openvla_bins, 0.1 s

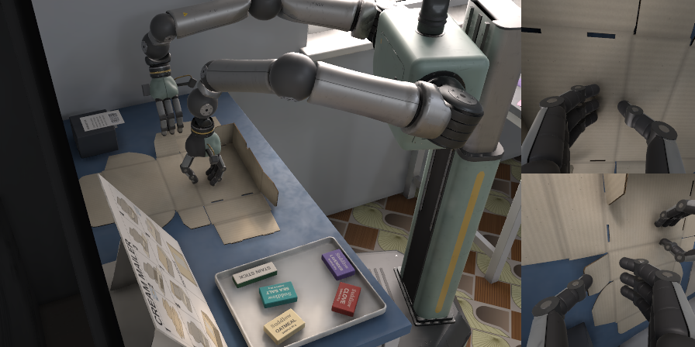R -260 -133 1673, 12 95 29, 33 23 -91, 38, tips 0 -31 145, 23 24 146, 0 25 146, -23 25 146. L -157 9 1587, -6 79 61, -94 16 -30, 25, tips 0 23 145, 23 -21 146, 0 -20 147, -23 -22 147. Base. Camera 1820, 1 -78 -62

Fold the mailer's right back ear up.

130 130 121 128 128 128 44 128 129 128 128 128 128 128 127 128 128 127 128 128 128 128 128 128 128 55 128 128 128 128 128 128 128 128 128 128 129 128 128 128 128
